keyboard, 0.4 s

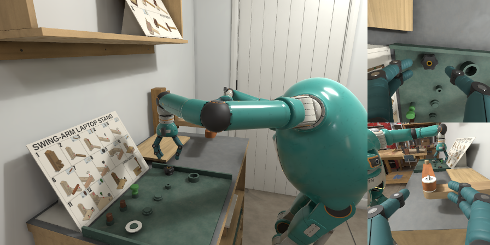R 223 329 1407, -34 17 -92, -94 0 35, 70, tips 0 -44 145, 12 42 147, -12 43 147. L -78 419 920, 0 100 -1, 95 0 -32, 58, tips 0 38 146, 12 -37 147, -12 -37 147. Base. Camera 510, -1 29 96, 100 3 0

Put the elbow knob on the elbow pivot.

L> a1 f6 s2 x6 thumb 0 -5 -1 index 0 4 -1 middle 0 4 -1
